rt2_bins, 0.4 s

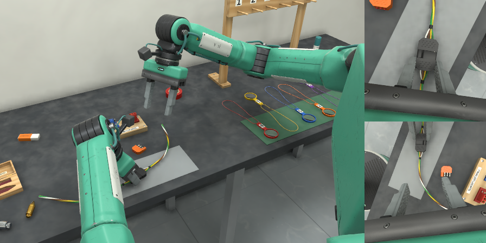R 580 -188 164, 10 38 -92, 98 -22 1, 56. L 614 -52 21, -19 -36 -91, -89 46 0, 32. Camera 297 539 682, 23 -78 -59, -96 -29 1

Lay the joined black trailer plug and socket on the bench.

0 128 127 129 128 128 128 125 128 128 125 128 128 128 254
